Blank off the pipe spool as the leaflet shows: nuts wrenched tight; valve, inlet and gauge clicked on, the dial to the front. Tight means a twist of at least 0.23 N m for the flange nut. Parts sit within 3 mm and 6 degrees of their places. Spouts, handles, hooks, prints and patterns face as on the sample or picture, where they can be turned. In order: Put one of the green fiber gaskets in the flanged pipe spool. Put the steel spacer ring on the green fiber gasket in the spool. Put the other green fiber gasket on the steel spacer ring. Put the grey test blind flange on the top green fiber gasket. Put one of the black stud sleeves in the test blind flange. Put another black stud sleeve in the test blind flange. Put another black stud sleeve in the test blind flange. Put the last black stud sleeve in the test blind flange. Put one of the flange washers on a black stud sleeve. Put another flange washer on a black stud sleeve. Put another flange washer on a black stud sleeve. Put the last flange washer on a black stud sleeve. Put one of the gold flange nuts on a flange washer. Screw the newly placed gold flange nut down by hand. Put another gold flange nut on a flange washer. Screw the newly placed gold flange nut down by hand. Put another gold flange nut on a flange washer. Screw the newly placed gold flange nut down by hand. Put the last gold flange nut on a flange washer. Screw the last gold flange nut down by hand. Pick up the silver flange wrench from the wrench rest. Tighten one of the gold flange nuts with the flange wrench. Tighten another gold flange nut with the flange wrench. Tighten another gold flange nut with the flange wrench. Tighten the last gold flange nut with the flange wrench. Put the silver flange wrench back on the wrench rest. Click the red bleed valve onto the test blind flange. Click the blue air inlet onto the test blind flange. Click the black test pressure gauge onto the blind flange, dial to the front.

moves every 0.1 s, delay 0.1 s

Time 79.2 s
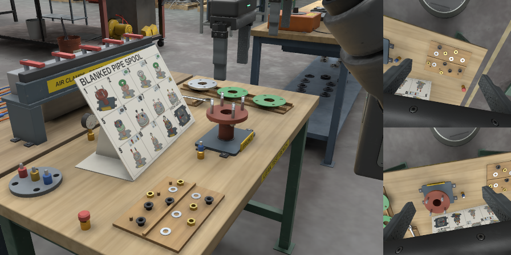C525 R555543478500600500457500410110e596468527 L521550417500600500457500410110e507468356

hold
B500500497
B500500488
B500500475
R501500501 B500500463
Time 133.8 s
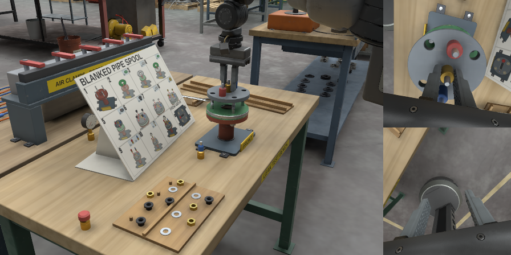C525 R640560545500600500594500535057e699475546 L530594515500600500413500550021e515502459

hold
hold
hold
hold
L501495498
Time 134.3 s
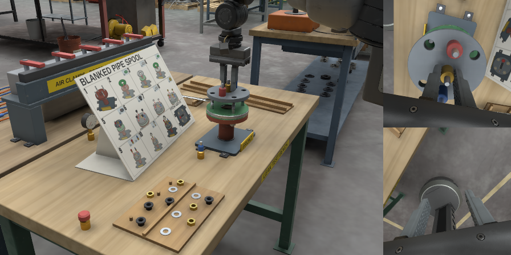C525 R640560545500600500594500535057e699475546 L529594515500600500413500550021e515502459

L500496497
hold
hold
hold
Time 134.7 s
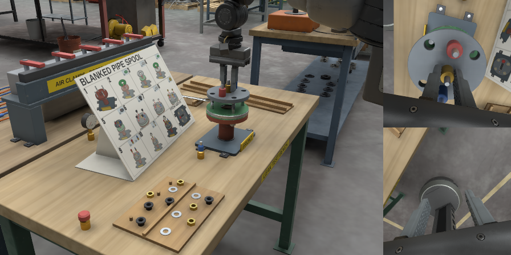C525 R640560545500600500594500535057e699475546 L529594514500600500413500550021e514502459

hold
L501498500
L501503500500499500500
L501510500
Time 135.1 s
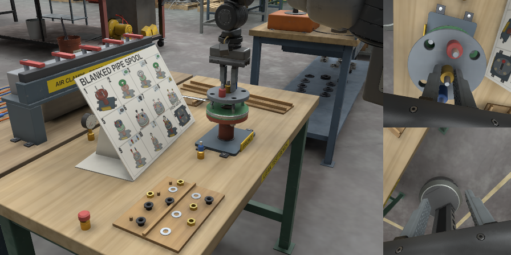C525 R640560545500600500594500535057e699475546 L529595515500600500413500550021e514502459

L501513500
L501513499
L501509499
L501503499
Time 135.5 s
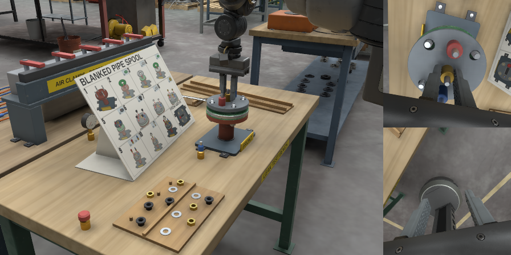C525 R640560545500600500594500535057e699475546 L529602515500600500413500549021e515507460

hold
hold
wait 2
L500495498
L500495497
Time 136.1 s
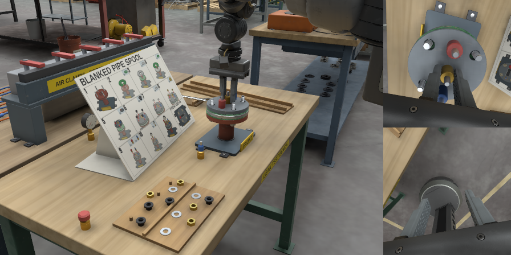C525 R640560545500600500594500535057e699475546 L529603515500600500413500549021e515508460

L500495497
hold
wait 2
L501499499500500500520
hold
